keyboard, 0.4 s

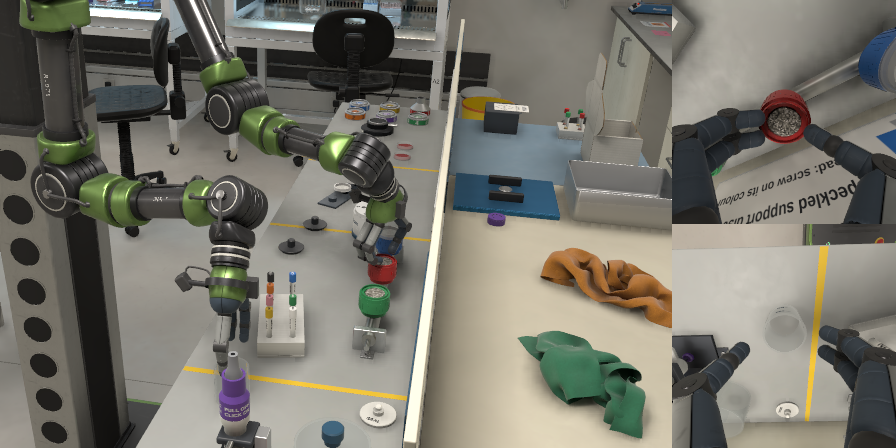R -145 705 1001, 0 100 0, 10 0 99, 73, tips 0 -46 146, 12 45 147, -12 44 147. L 116 703 1318, 0 100 -1, 69 0 72, 36, tips 0 28 130, 12 -26 131, -12 -25 131. Base. Camera 1622, 1 43 90, 100 -3 0

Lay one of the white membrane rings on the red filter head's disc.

L> r21 x1 thumb 0 -1 0
